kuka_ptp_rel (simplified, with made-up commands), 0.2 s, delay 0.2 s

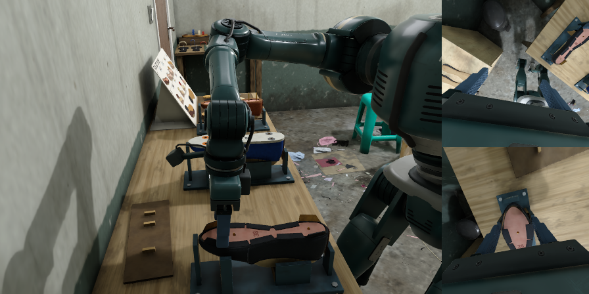R joints 101 18 -110 87 -83 75 -90, 501 -58 137, 8 -4 -100, -39 -92 0, 67. L joints -11 129 44 113 -44 97 -135, 323 262 404, 0 0 -100, 0 -100 0, 110. Torso joints 371. Base. Camera 712 411 541, -38 -82 -43, -90 44 -5

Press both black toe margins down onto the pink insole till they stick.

R: PTP_REL {A1 -0.39, A2 0.11, A3 -0.16, A4 0.16, A5 -0.27, A6 -0.37, A7 0.08}
R: GRIP(47.2)
L: PTP_REL {A1 -0.06, A2 0.08, A3 0.02, A4 -0.06, A5 0.02, A6 -0.03, A7 -0.01}
